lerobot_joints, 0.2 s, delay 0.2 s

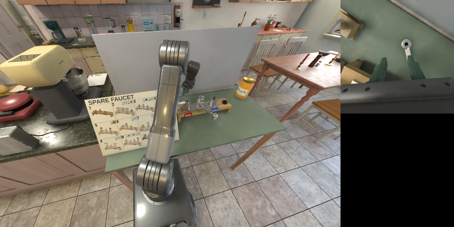R joints 27 50 58 11 66 114, 622 -318 119, 17 11 -98, 57 -82 0, 43. Torso joints 540. Base. Head -14 46. Camera -89 -21 662, 68 -16 -72, -24 -97 0
{"j1.pos": 27.3, "j2.pos": 50.5, "j3.pos": 57.9, "j4.pos": 11.3, "j5.pos": 66.2, "j6.pos": 113.9, "grip.pos": 39, "t1.pos": 540.2, "forward.pos": 0.0, "left.pos": 0.0, "turn_left.pos": 0.0, "pan.pos": -13.7, "tilt.pos": 45.7}

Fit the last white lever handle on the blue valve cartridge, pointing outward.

{"j1.pos": 27.0, "j2.pos": 57.8, "j3.pos": 49.4, "j4.pos": 12.2, "j5.pos": 68.5, "j6.pos": 105.8, "grip.pos": 39, "t1.pos": 540.2, "forward.pos": 0.0, "left.pos": -0.2, "turn_left.pos": 0.0, "pan.pos": -13.7, "tilt.pos": 45.7}
